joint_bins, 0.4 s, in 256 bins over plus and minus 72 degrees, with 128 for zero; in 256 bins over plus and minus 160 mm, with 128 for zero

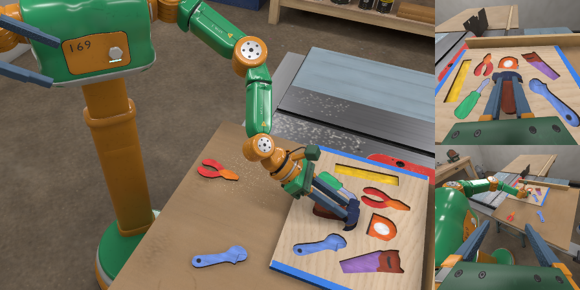R joints 71 59 -14 120 -49 90 8, 269 -85 381, 9 82 -56, 94 -26 -24, 80. L joints 67 41 -99 60 19 -63 -70, 526 415 60, 52 67 -53, 79 -61 0, 20. Torso joints 869. Camera 921 -17 768, -66 25 -71, 34 94 0

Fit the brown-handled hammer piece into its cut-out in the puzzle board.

128 128 128 128 128 128 128 255 127 127 128 125 128 129 128 2 128
